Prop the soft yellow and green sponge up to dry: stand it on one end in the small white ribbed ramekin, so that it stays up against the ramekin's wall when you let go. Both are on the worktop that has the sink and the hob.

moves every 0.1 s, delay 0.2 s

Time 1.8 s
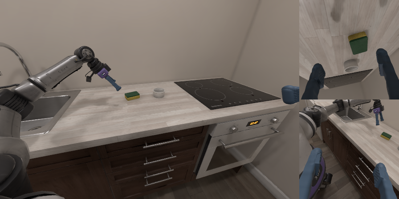C528 R549519280419543539547509588100e626566239 L451561406546583533449494586100e387546322

L509517518499500504500
L505509510
hold
L500500500
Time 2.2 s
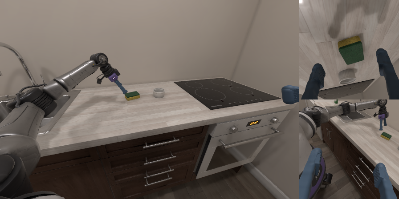C528 R549519280419543539547509588100e626566239 L456570417539587531451492587100e399549332

hold
hold
L503507504
L507520509500500501500
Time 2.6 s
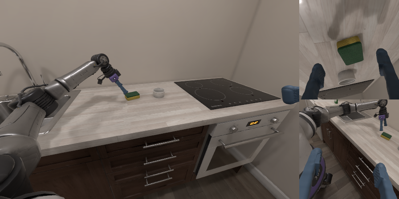C528 R549519280419543539547509588100e626566239 L456570417539587531450491586100e400549332

L511528511
L512530512500500500490
L510525509e509504506
L507517506500500500460
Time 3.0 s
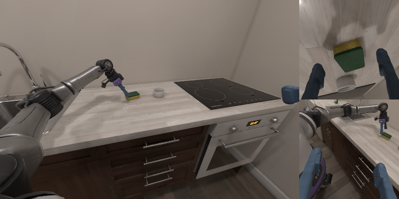C528 R549519280419543539547509588100e626566239 L459579421538587531451491586100e402551334

L505509503500500500460
L503505501500500500472
L500503501
hold
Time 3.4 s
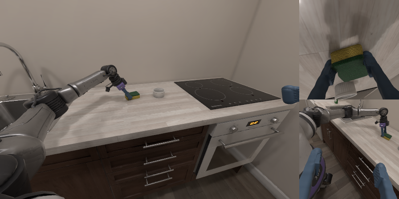C528 R549519280419543539547509588100e626566240 L462586423539587531451491586049e406553336

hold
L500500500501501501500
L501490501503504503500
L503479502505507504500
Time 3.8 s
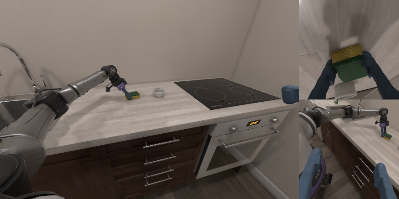C528 R549519280419543539547509588100e626566240 L462586424539587531450491586049e406553336

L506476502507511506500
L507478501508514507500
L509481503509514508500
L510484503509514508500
